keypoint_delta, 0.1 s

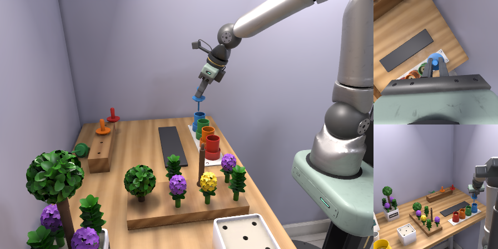R 50 305 906, -39 90 19, 33 -5 94, 14. Base. Camera 462, 1 43 90, 100 -1 0

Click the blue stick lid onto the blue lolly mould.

R506507508503498510496501483
